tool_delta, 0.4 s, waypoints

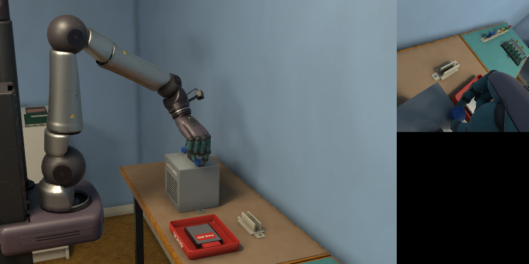R 6 492 1333, 0 100 2, 69 1 -72, 9, tips 16 30 124, 18 63 126, 7 45 63, -10 43 56, -22 42 51. Camera 1493, 0 29 96, 100 -1 0

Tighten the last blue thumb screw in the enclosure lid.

R501500499498499595491t505517495i500483494m500500500r500499500l500500500
